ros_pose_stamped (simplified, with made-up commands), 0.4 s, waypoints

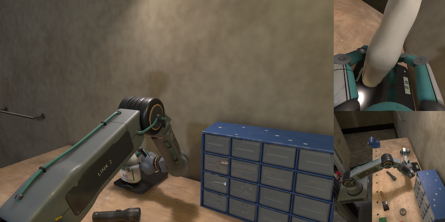R 672 271 983, 12 95 -28, 99 -12 1, 40, tips 0 -55 146, 15 10 141, 4 10 144. Camera -32 -344 1411, 83 52 -20, 53 -85 -1
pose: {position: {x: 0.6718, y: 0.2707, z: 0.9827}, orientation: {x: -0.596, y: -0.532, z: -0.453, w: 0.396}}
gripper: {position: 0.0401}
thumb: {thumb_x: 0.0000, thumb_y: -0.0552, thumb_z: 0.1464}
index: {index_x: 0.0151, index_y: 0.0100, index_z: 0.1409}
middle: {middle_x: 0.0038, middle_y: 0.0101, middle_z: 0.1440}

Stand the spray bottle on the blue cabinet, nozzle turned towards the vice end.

pose: {position: {x: 0.6712, y: 0.2697, z: 1.0177}, orientation: {x: -0.597, y: -0.526, z: -0.451, w: 0.404}}
gripper: {position: 0.0251}
thumb: {thumb_x: 0.0000, thumb_y: -0.0245, thumb_z: 0.1409}
index: {index_x: 0.0057, index_y: 0.0028, index_z: 0.1354}
middle: {middle_x: 0.0158, middle_y: -0.0189, middle_z: 0.1250}
